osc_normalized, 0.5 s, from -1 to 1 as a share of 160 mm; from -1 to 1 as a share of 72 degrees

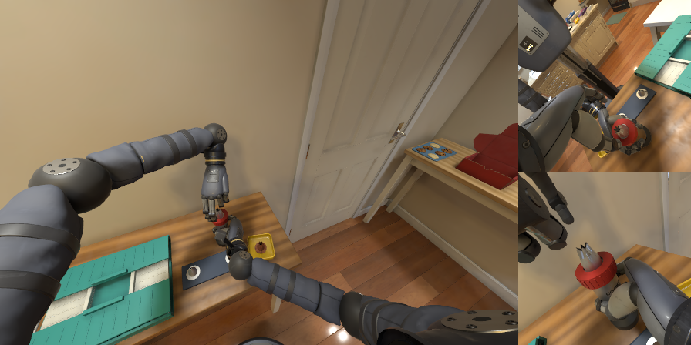R 533 55 971, 57 66 -49, 77 -64 3, 24, tips 15 26 123, 23 63 124, 7 68 125, -10 44 56, -22 42 51. L 508 46 1117, 0 0 -100, 98 -18 0, 75, tips 16 -1 125, 24 -92 125, 6 -91 126, -10 -41 63, -21 -39 56. Base. Camera 134 -19 1562, 74 -16 -65, -21 -98 0

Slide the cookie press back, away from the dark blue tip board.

[0.021, -0.017, 0.025, 0.000, 0.000, -0.004, 0.80, 0.000, 0.000, 0.000, 0.000, 0.000, 0.000, 0.000, 0.000, 0.000, 0.000, 0.000, 0.000, 0.000, 0.000, 0.000, -0.291, 0.095, 0.162, 0.000, 0.000, 0.000, -0.54, -0.005, -0.006, 0.000, 0.000, 0.000, 0.000, 0.000, 0.000, 0.000, 0.001, -0.001, 0.014, 0.000, -0.002, 0.018, 0.000, 0.000, 0.000]
